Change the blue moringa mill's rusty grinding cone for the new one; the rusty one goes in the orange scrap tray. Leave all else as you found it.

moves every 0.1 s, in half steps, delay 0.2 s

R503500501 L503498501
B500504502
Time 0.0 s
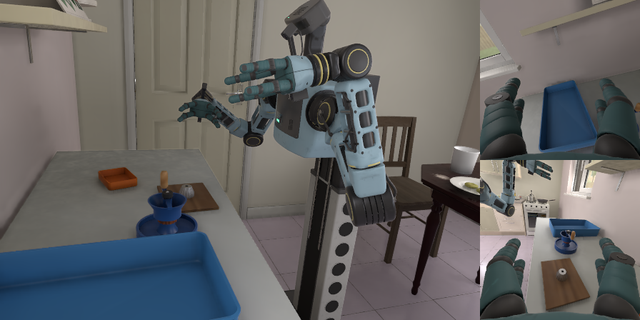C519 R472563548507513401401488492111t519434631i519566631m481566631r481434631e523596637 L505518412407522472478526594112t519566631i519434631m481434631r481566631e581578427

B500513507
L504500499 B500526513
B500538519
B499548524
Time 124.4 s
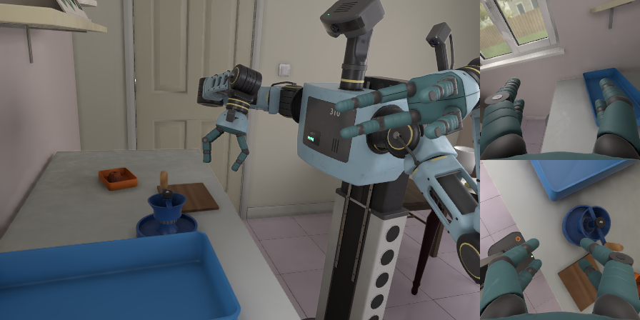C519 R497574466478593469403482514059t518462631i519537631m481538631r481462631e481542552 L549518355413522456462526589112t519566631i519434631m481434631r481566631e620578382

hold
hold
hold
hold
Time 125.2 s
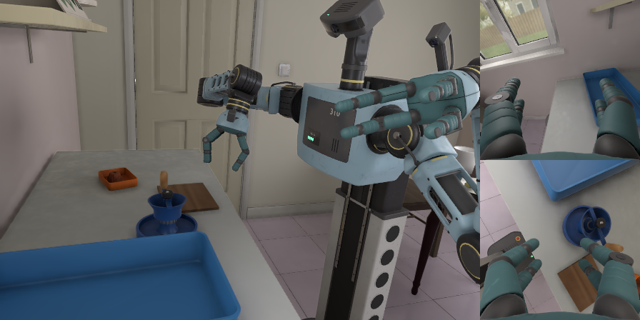C519 R497574466479593469403482513059t518462631i519537631m481538631r481462631e481542552 L549518354413522456462526589112t519566631i519434631m481434631r481566631e620578382

done
